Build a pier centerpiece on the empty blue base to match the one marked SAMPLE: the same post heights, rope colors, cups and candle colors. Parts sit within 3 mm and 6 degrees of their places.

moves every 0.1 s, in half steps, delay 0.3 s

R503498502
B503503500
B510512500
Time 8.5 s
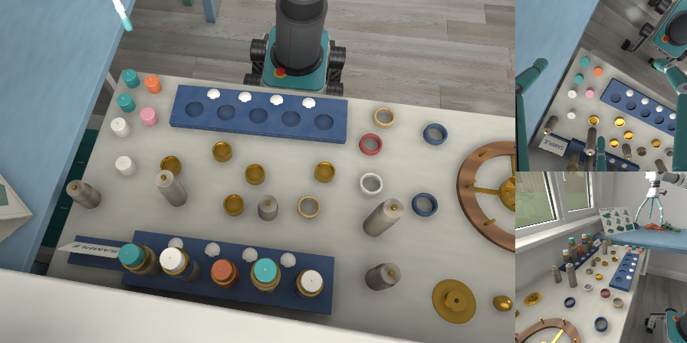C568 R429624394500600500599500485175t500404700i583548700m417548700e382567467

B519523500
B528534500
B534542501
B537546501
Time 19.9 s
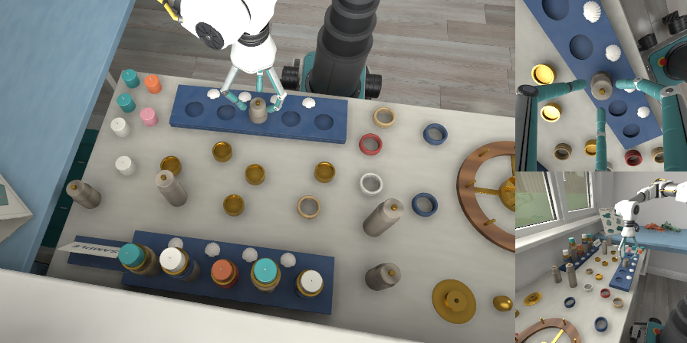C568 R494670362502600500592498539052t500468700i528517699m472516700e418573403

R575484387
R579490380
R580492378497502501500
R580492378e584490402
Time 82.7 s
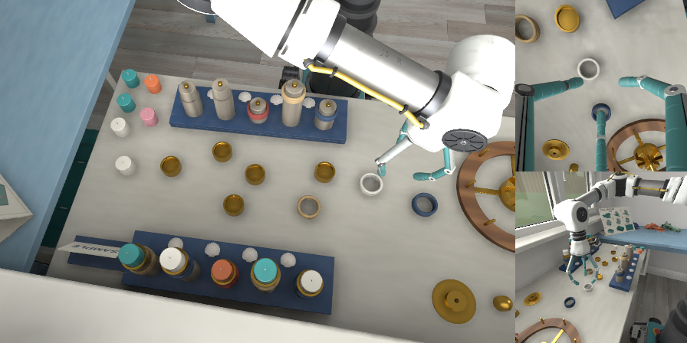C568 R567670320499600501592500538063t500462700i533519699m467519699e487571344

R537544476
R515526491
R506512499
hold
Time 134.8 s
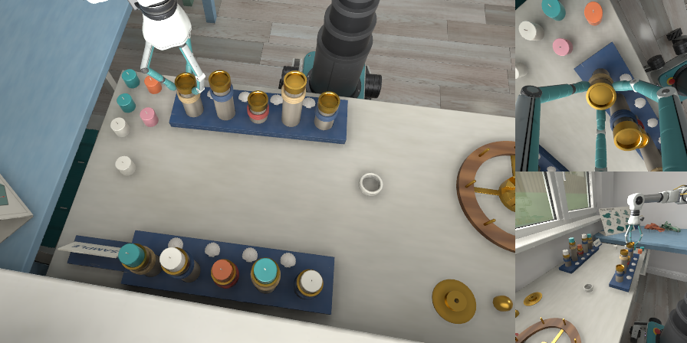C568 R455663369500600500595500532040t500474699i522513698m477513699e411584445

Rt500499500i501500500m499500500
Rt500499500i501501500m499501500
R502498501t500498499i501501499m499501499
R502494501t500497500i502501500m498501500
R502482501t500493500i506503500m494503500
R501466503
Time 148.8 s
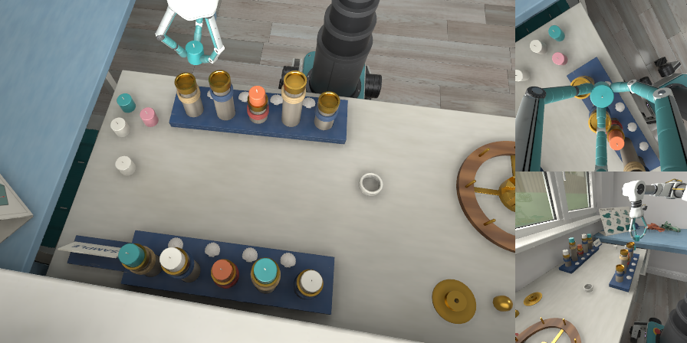C568 R465646376482597515593512535030t500480698i519512699m481512699e412576427

R637454457498528499500
R637464457501528498500
R637478457501528498500t500518494i472484488m528485489e582456386
R621502463501526498500t500516495i475486490m525487490e576472404
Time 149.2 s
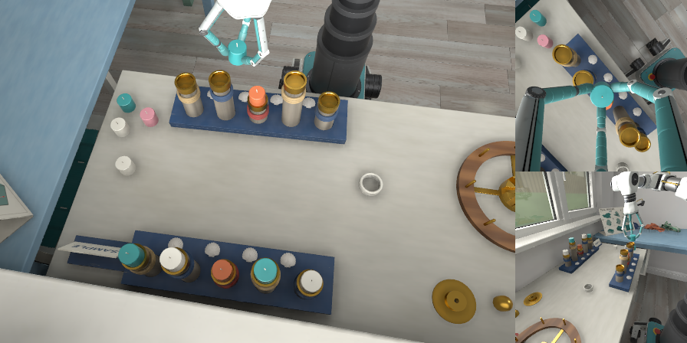C568 R488638369485597517597512519030t500480698i519512699m481512699e421563402

R591530473499520497500t500518494i472484488m528486489e554496430
R555544485499514497500
R526542493t500515496i476487491m524488491
R510528499498504499500t500511497i480489492m520490493
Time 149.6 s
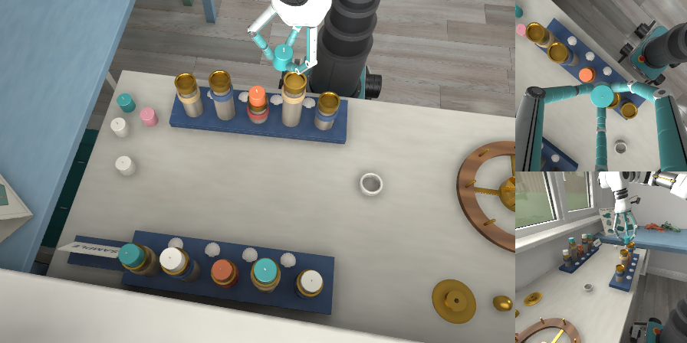C568 R509635362487597520599512504030t500480698i519512699m481512699e435555382

hold
hold
hold
hold
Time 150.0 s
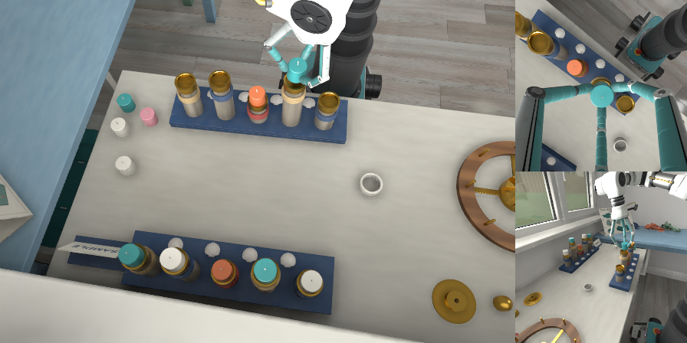C568 R514642360489597520599511500030t500480698i519512699m481512699e439557375

R502500501497500498500
R499504502493500493500
R498508503491500492500
R498510503493500493500
R501512503
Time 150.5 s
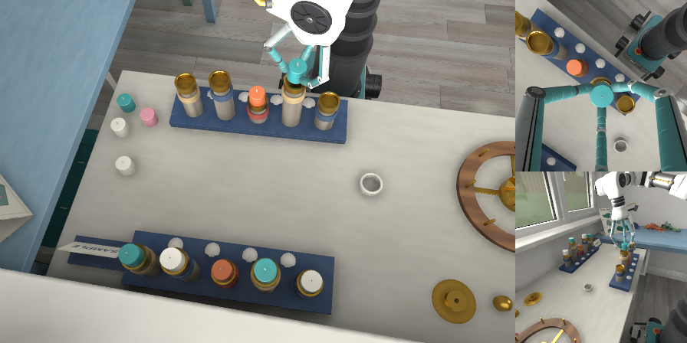C568 R514642360489597520599511500030t500480698i519512699m481512699e439557375

R503512499
R502512501
R502512501
R503510502i479490493
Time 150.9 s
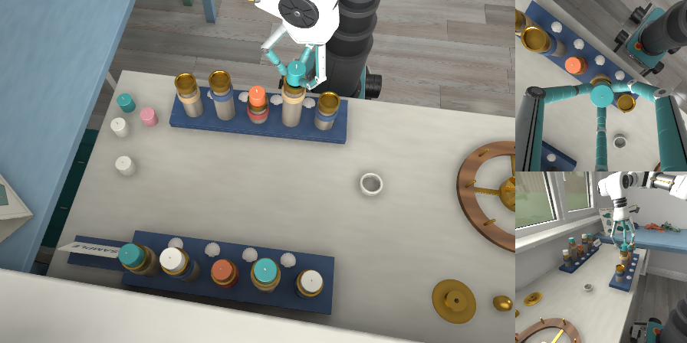C568 R513644360493599516600507499030t500480698i519511699m481512699e436559378

R503506502
hold
hold
Rt500509497i483492494m517492494
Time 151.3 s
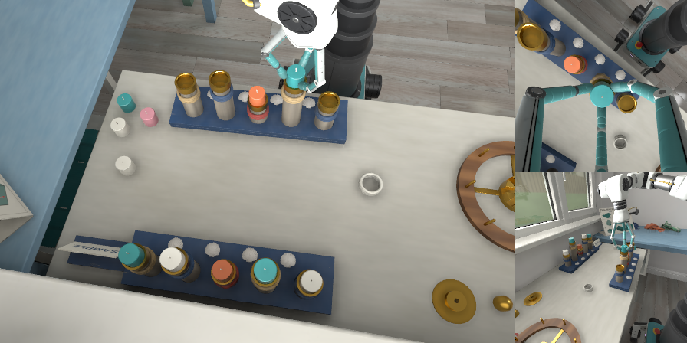C568 R513647360493599515600507499030t500480698i519512699m481512699e436560378

R502500501500498500500t500503499i494497498m506497498
Rt500499500i501500500m499500500
R502500501500500500500t500499500i501501500m499501500
Rt500498500i501501500m499501500
R503494502t500498500i502501500m498501500
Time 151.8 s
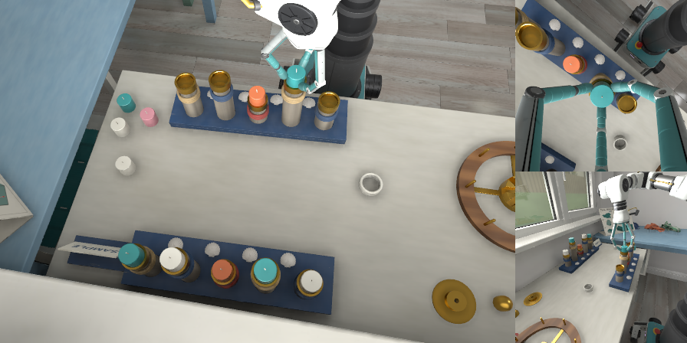C568 R513647360493599516600507500032t500479698i520512699m480512699e436560378

R503482502t500494500i505503500m495503500
R501466503500498500500t500492500i506503500m494503500
R485442505498492499500t500493501
R464426508498484499500
R429434514497478498500i501500500
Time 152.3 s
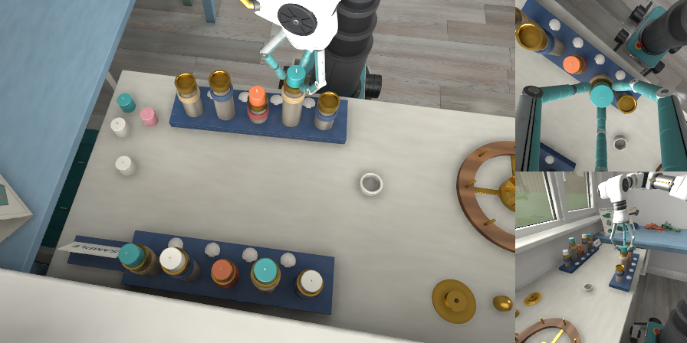C568 R513647360493599516600507499040t500475699i523514699m477514699e436560378

R394456520497474498500e422518614
R371488524495470497500e414538638
R360512526496470495500
R357528527498468496500
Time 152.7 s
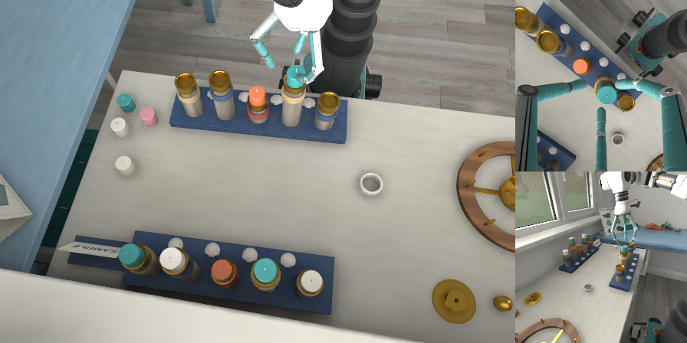C568 R508637361493599514600506506051t500468699i527516699m473516699e432557384

R358538525497468498500
R359542524497468498500
R361544525496470500500
R360544526497470498500
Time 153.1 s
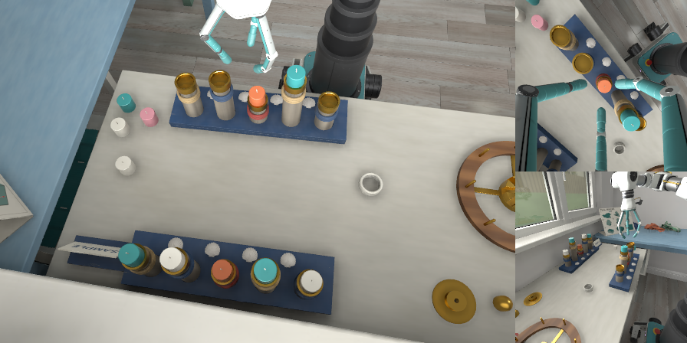C568 R486637364495599511597503523051t500468699i528516699m473516699e418565407

R360544526495468497500
R358544525495468497500
R358544525494468498500e509554620
R359548524496468500500e514550604
